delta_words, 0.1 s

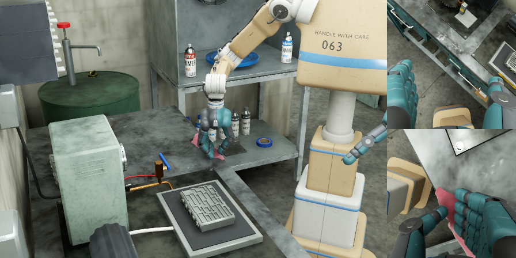R 69 810 1492, -1 100 0, -100 -1 7, 13, tips 0 -21 181, 43 17 184, 14 17 184, -14 17 184, -43 17 184. L 480 589 948, -41 82 -40, -87 -21 45, 156, tips 0 97 180, 43 -93 183, 14 -93 183, -14 -93 183, -43 -93 183. Camera 837, -1 44 90, 100 2 0

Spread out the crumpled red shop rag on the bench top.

R right 1 down 3 near 4 tipaway 0 open 1t500501500i500500500m500500500r500500500l500500500 L right 0
